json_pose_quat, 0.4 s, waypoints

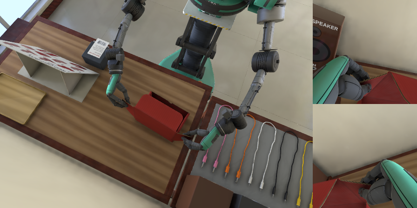R 712 -166 188, 32 80 -51, 93 -36 1, 0, tips 15 38 124, 21 51 126, 4 53 125, -12 55 122, -28 49 109. L 741 126 186, 15 -85 -50, -99 -17 -1, 0, tips 15 -38 124, 21 -52 125, 4 -52 125, -13 -52 122, -28 -50 109. Base. Camera 921 49 975, -32 -11 -94, -41 91 3
{"right": {"position": [0.712, -0.166, 0.188], "rotation": [0.277, -0.715, -0.493, -0.412], "gripper": 0.000, "thumb": [0.015, 0.038, 0.124], "index": [0.021, 0.051, 0.126], "middle": [0.004, 0.053, 0.125], "ring": [-0.012, 0.055, 0.122], "little": [-0.028, 0.049, 0.109]}, "left": {"position": [0.741, 0.126, 0.186], "rotation": [0.319, 0.660, -0.560, 0.386], "gripper": 0.000, "thumb": [0.015, -0.038, 0.124], "index": [0.021, -0.052, 0.125], "middle": [0.004, -0.052, 0.125], "ring": [-0.013, -0.052, 0.122], "little": [-0.028, -0.050, 0.109]}, "base": [0.000, 0.000, 0.000]}

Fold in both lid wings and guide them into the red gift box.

{"right": {"position": [0.696, -0.142, 0.189], "rotation": [0.219, -0.787, -0.373, -0.440], "thumb": [0.017, 0.047, 0.120], "index": [0.021, 0.044, 0.123], "middle": [0.004, 0.049, 0.123], "ring": [-0.012, 0.053, 0.121], "little": [-0.028, 0.050, 0.109]}, "left": {"position": [0.727, 0.106, 0.190], "rotation": [0.270, 0.734, -0.461, 0.419], "thumb": [0.017, -0.048, 0.121], "index": [0.020, -0.048, 0.123], "middle": [0.004, -0.050, 0.124], "ring": [-0.012, -0.049, 0.121]}}
